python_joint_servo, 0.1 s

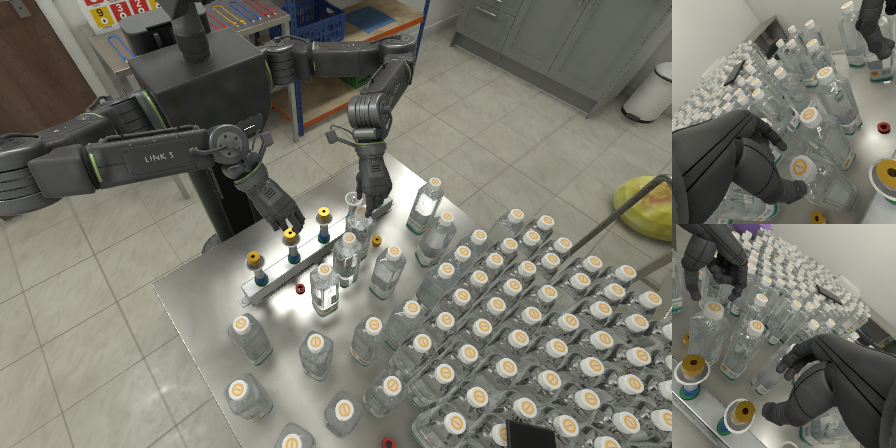R joints 123 38 -107 124 77 -64 85, 463 -48 250, -2 14 -99, 99 15 0, 36, tips 13 15 105, 20 63 105, 5 63 105, -8 34 56, -18 33 50. L joints 100 50 -88 113 77 -66 46, 522 115 231, -3 -8 -100, -92 39 0, 26, tips 13 -13 105, 12 -66 105, 6 -37 62, -8 -34 55, -19 -34 49. Torso joints 688. Base. Camera 831 -242 823, -43 38 -82, 64 77 3
right.servo_j([2.145, 0.671, -1.875, 2.166, 1.345, -1.113, 1.491])
right.gripper.move(0.036)
right.move_thumb(0.013, 0.015, 0.105)
right.move_index(0.020, 0.063, 0.105)
right.move_middle(0.005, 0.063, 0.105)
right.move_ring(-0.008, 0.034, 0.056)
right.move_little(-0.018, 0.033, 0.050)
left.servo_j([1.737, 0.866, -1.531, 1.972, 1.349, -1.149, 0.803])
left.gripper.move(0.026)
left.move_thumb(0.013, -0.013, 0.105)
left.move_index(0.012, -0.066, 0.105)
left.move_middle(0.006, -0.037, 0.062)
left.move_ring(-0.008, -0.034, 0.055)
left.move_little(-0.019, -0.034, 0.049)
torso.move(0.688)
base.move(0.000, 0.000, 0.000)

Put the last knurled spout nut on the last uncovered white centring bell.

right.servo_j([2.145, 0.671, -1.875, 2.165, 1.345, -1.113, 1.490])
right.move_thumb(0.013, 0.014, 0.104)
right.move_index(0.020, 0.064, 0.105)
right.move_little(-0.017, 0.033, 0.050)
left.servo_j([1.748, 0.885, -1.496, 1.944, 1.414, -1.152, 0.789])
left.move_thumb(0.013, -0.012, 0.105)
left.move_little(-0.018, -0.033, 0.050)
